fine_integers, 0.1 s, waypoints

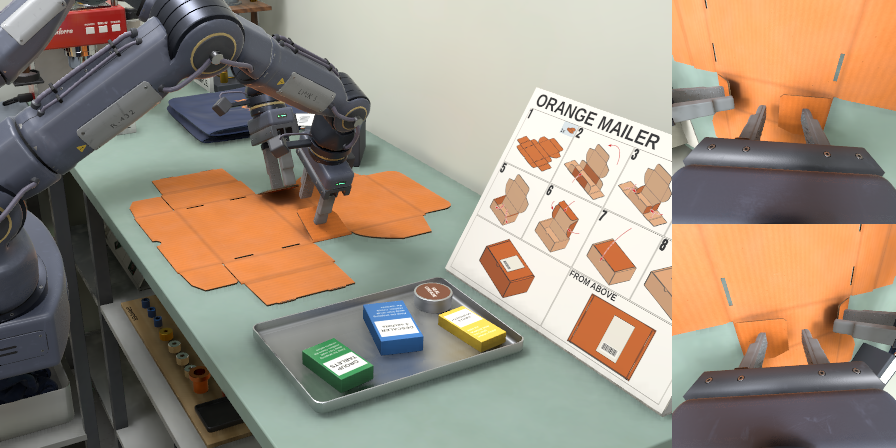R 591 -53 43, -1 44 -90, -1 90 44, 50. L 589 70 42, 0 -43 -90, -1 90 -43, 50. Base. Camera 3 -1289 625, 41 81 -41, 89 -46 0
59064,-5275,4257,135,-30565,-7016,4994,58883,6985,4227,176,-30612,6966,5028,0,0,0

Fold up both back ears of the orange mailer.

58831,-7485,6966,175,-30573,-7079,4999,58746,9364,6996,181,-30660,7077,5031,64,66,-5
